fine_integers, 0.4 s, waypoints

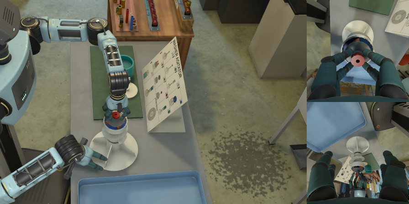R 409 -236 340, 11 41 -91, -97 26 0, 112, tips 19 -66 131, 19 66 131, -19 66 131, -19 -66 131. L 476 3 288, 0 0 -100, 90 43 0, 20, tips 19 18 131, 19 -18 131, -19 -18 131, -19 18 131. Base. Camera 589 -855 1516, 2 62 -79, 99 12 12
40862,-23552,34031,-16840,22010,3731,11170,1858,-6586,13115,1857,6571,13121,-1857,6573,13120,-1857,-6572,13121,47619,279,28785,-16797,-26522,-31,1995,1896,1798,13139,1857,-1817,13119,-1857,-1801,13070,-1857,1825,13087,0,0,0

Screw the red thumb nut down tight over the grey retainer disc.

40871,-23584,34052,-16848,22014,3717,11170,1858,-6583,13116,1857,6568,13122,-1857,6567,13122,-1857,-6567,13122,47601,261,28812,-1693,-31333,-37,1989,1895,1792,13142,1857,-1951,13127,-1857,-1786,13072,-1857,1874,13093,-16,-30,6
